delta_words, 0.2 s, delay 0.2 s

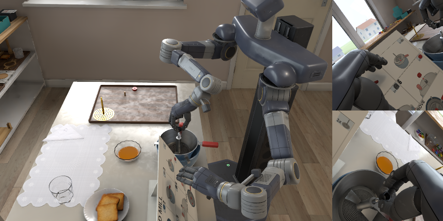R 71 788 913, 0 100 0, -100 0 0, 10, tips 15 34 124, 24 58 125, 6 59 125, -10 43 56, -22 41 51. L 116 771 610, -29 87 41, 70 48 -52, 96, tips 15 12 123, 21 -106 124, 4 -106 125, -13 -107 122, -28 -104 102. Base. Camera 992, 1 61 80, 100 -2 0

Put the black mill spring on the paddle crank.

R down 11 away 1 tipaway 0 close 10t501511496i499495498m500495498r499500500l500500500 L right 0 B500500500
